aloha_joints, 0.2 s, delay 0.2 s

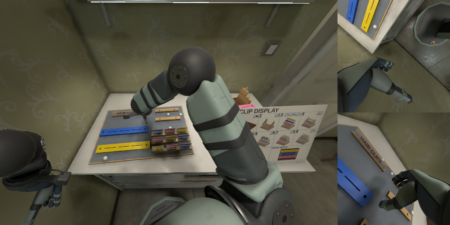R joints 136 -7 25 100 34 -2 25, 567 -99 109, 1 0 -100, 95 -30 1, 60, tips 12 3 104, 18 76 105, 4 76 105, -11 76 103. L joints 162 23 41 133 70 -51 -31, 266 252 225, -71 44 -55, -62 0 79, 81, tips 13 10 103, 18 -89 104, 3 -90 105, -11 -90 102. Torso joints 714. Base. Head -26 47. Camera 128 -30 607, 61 -30 -73, -43 -90 0
[2.828, 0.408, 0.711, 2.328, 1.223, -0.888, -0.548, 1.00, 0.013, 0.010, 0.103, 0.018, -0.089, 0.104, 0.003, -0.090, 0.105, -0.011, -0.090, 0.102, 2.374, -0.122, 0.438, 1.748, 0.592, -0.043, 0.440, 0.75, 0.012, 0.003, 0.104, 0.018, 0.076, 0.105, 0.004, 0.076, 0.105, -0.011, 0.076, 0.103, 0.714, 0.000, 0.000, 0.000, -0.449, 0.821]

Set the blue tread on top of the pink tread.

[2.830, 0.403, 0.720, 2.331, 1.221, -0.894, -0.538, 1.00, 0.013, 0.010, 0.103, 0.018, -0.089, 0.104, 0.003, -0.089, 0.105, -0.011, -0.090, 0.102, 2.378, -0.115, 0.436, 1.758, 0.589, -0.037, 0.440, 0.75, 0.013, 0.003, 0.105, 0.018, 0.076, 0.105, 0.004, 0.076, 0.105, -0.011, 0.076, 0.103, 0.714, 0.022, 0.049, 0.000, -0.449, 0.821]
